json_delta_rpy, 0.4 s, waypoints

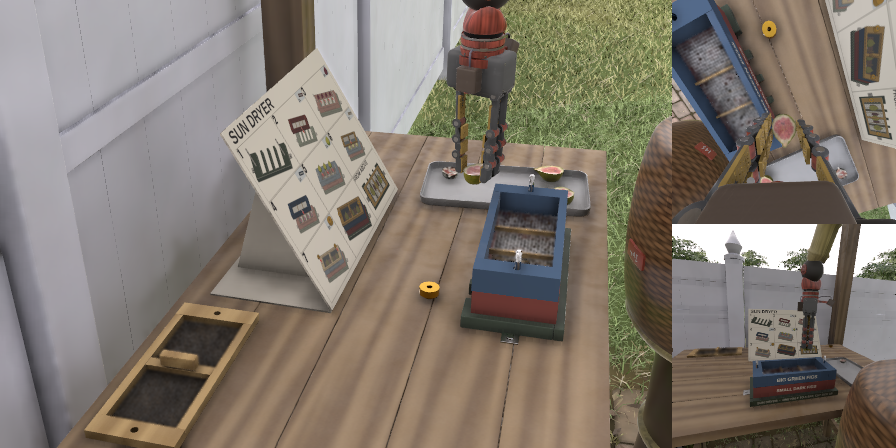R 457 -56 150, -1 -1 -100, 76 -65 0, 36. Camera 737 1114 672, -4 -88 -47, -100 6 -2

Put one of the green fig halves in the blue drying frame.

{"arm": {"position": {"x": -6.3, "y": 60.5, "z": 10.0}, "rotation": {"roll": 0.6, "pitch": 0.0, "yaw": 39.4}, "grip": 0.27}}
